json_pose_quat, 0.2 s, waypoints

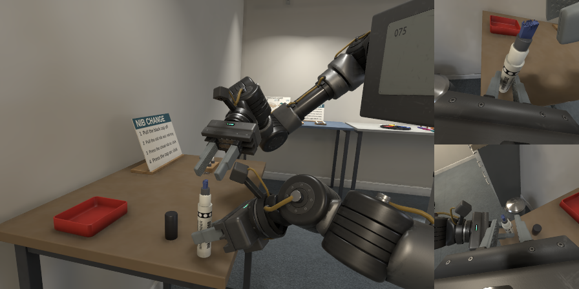R 569 55 156, 50 66 -56, 79 -61 0, 34. L 579 81 43, 69 -53 -49, -61 -80 0, 24. Base. Camera 610 534 300, -11 -98 -19, -99 10 3
{"right": {"position": [0.569, 0.055, 0.156], "rotation": [0.208, -0.794, -0.389, -0.419], "gripper": 0.034}, "left": {"position": [0.579, 0.081, 0.043], "rotation": [0.162, 0.819, -0.276, 0.476], "gripper": 0.024}, "base": [0.000, 0.000, 0.000]}

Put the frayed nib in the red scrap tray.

{"right": {"position": [0.574, 0.074, 0.148]}, "left": {"position": [0.578, 0.081, 0.043], "gripper": 0.000}}
